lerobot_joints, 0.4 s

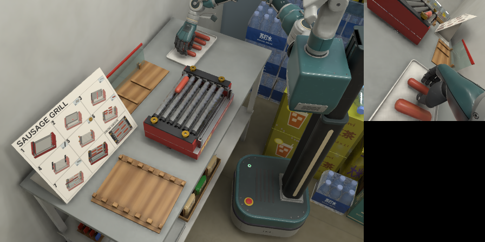R joints 96 69 -120 75 -40 56 96, 524 -386 28, 0 0 -100, 41 91 0, 33, tips 15 23 125, 21 71 126, 4 71 126, -13 71 122, -28 73 109. Torso joints 623. Base. Camera 382 955 1196, 8 -61 -79, -99 -13 1
{"j1.pos": 96.2, "j2.pos": 69.4, "j3.pos": -120.4, "j4.pos": 74.6, "j5.pos": -40.4, "j6.pos": 55.7, "j7.pos": 96.4, "grip.pos": 34, "thumb_x.pos": 15.1, "thumb_y.pos": 22.7, "thumb_z.pos": 125.1, "index_x.pos": 20.7, "index_y.pos": 70.7, "index_z.pos": 125.8, "middle_x.pos": 3.7, "middle_y.pos": 70.9, "middle_z.pos": 125.6, "ring_x.pos": -12.7, "ring_y.pos": 71.4, "ring_z.pos": 121.9, "little_x.pos": -27.7, "little_y.pos": 73.3, "little_z.pos": 109.4, "t1.pos": 623.4, "forward.pos": 0.0, "left.pos": 0.0, "turn_left.pos": 0.0}

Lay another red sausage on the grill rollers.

{"j1.pos": 95.8, "j2.pos": 69.3, "j3.pos": -120.3, "j4.pos": 74.4, "j5.pos": -40.3, "j6.pos": 55.4, "j7.pos": 96.1, "grip.pos": 21, "thumb_x.pos": 15.1, "thumb_y.pos": 30.7, "thumb_z.pos": 125.1, "index_x.pos": 20.7, "index_y.pos": 63.7, "index_z.pos": 125.8, "middle_x.pos": 3.7, "middle_y.pos": 64.9, "middle_z.pos": 125.6, "ring_x.pos": -12.7, "ring_y.pos": 65.4, "ring_z.pos": 121.9, "little_x.pos": -27.7, "little_y.pos": 65.8, "little_z.pos": 109.4, "t1.pos": 623.4, "forward.pos": -0.1, "left.pos": -0.1, "turn_left.pos": 0.0}
